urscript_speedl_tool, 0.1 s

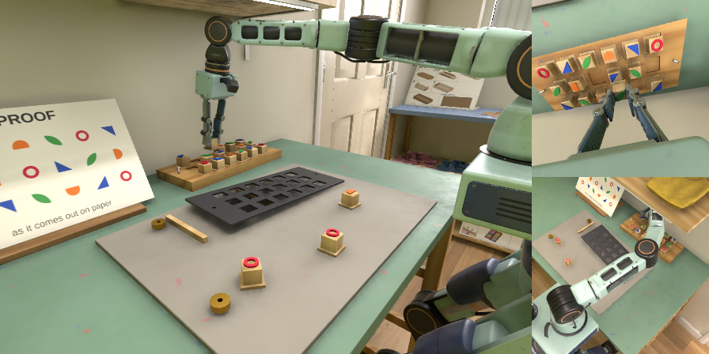R -157 207 867, -16 98 11, -60 -1 -80, 25. Base. Camera 301, 0 36 93, 100 0 0

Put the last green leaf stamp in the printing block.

speedl(in_tool([-0.050, -0.014, 0.027, 0.02, 0.03, 0.06]), a=5)
rq_move(229)
set_base([0.000, 0.000, 0.00])
